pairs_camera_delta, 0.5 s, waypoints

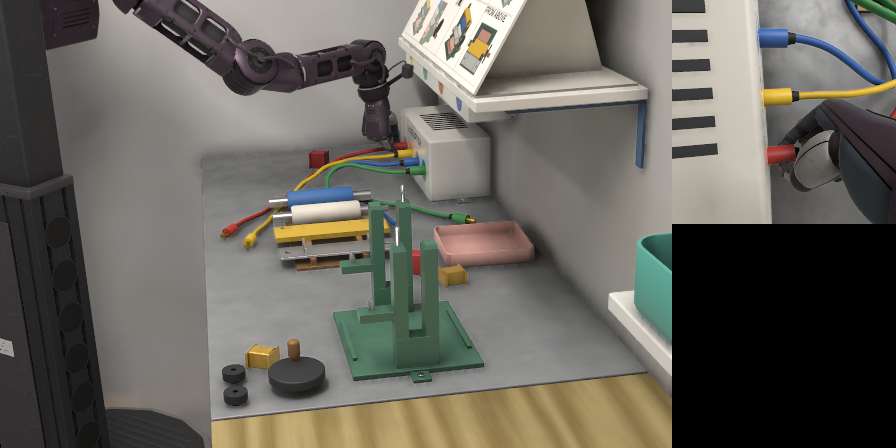R 132 -168 2143, 54 45 72, -33 89 -31, 0, tips 4 37 100, 12 58 106, 5 38 53, -8 36 47, -18 35 43. Base. Camera 1447, -5 -94 -34

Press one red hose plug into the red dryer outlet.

position x=-9 y=+1 z=+1 rotation rx=+0.6 ry=-10.6 rz=-10.9 thumb thumb_x=+10 thumb_y=+20 thumb_z=-10 index index_x=+7 index_y=-35 index_z=-15 middle middle_x=+0 middle_y=+0 middle_z=+0 ring ring_x=+0 ring_y=+0 ring_z=+0 little little_x=+0 little_y=+0 little_z=+0 | base forward=+0 left=+0 turn_left=+0.0
